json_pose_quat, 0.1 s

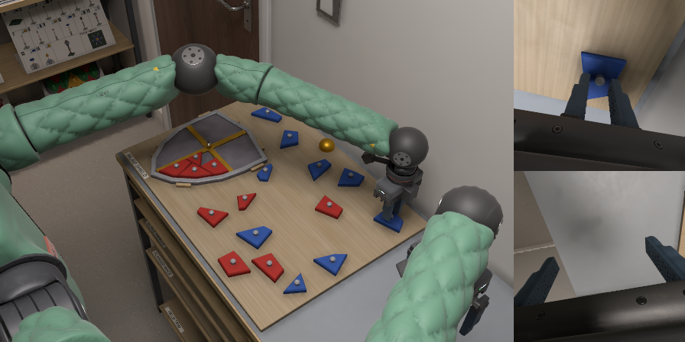R 621 -582 272, 0 0 -100, 0 100 0, 110. L 873 -282 50, 0 0 -100, 100 4 0, 25. Base. Camera 83 -834 1084, 42 58 -70, 81 -59 -1
{"right": {"position": [0.621, -0.582, 0.272], "rotation": [0.001, 0.000, 1.000, -0.001], "gripper": 0.110}, "left": {"position": [0.873, -0.282, 0.050], "rotation": [0.001, -0.693, -0.721, -0.002], "gripper": 0.025}, "base": [0.000, 0.000, 0.000]}

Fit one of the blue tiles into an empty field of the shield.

{"right": {"position": [0.622, -0.582, 0.272]}, "left": {"position": [0.874, -0.282, 0.040], "rotation": [0.002, -0.693, -0.721, -0.002], "gripper": 0.000}}
